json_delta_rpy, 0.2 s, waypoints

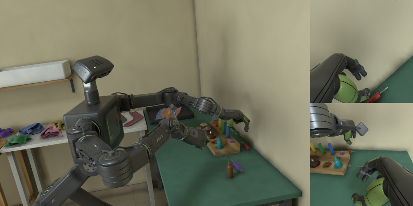R 482 -48 150, -7 63 -77, 99 10 0, 35, tips 15 22 124, 24 72 126, 6 71 125, -10 40 66, -22 39 60. L 696 98 130, 34 15 -93, -93 -10 -36, 26, tips 15 -27 124, 24 -68 126, 6 -67 125, -10 -40 66, -22 -39 59. Base. Camera 521 -1097 663, -18 94 -29, 98 15 -12

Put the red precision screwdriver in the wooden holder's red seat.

{"right": {"position": {"x": -0.1, "y": -0.1, "z": 0.0}, "thumb": {"thumb_x": -0.1, "thumb_y": 0.0, "thumb_z": 0.0}, "index": {"index_x": 0.1, "index_y": 0.7, "index_z": 0.0}, "middle": {"middle_x": 0.0, "middle_y": 0.6, "middle_z": 0.0}, "little": {"little_x": 0.7, "little_y": 0.0, "little_z": -0.6}}, "left": {"position": {"x": 12.4, "y": -0.9, "z": -28.6}, "rotation": {"roll": -4.7, "pitch": 2.1, "yaw": 3.9}, "thumb": {"thumb_x": 0.0, "thumb_y": 0.8, "thumb_z": 0.1}, "index": {"index_x": 0.0, "index_y": 0.1, "index_z": 0.0}, "middle": {"middle_x": 0.0, "middle_y": -0.3, "middle_z": 0.2}, "ring": {"ring_x": 0.0, "ring_y": 0.0, "ring_z": 0.1}, "little": {"little_x": 0.2, "little_y": 0.0, "little_z": 0.0}}, "base": {"forward": -0.1, "left": 0.1, "turn_left": 0.0}}
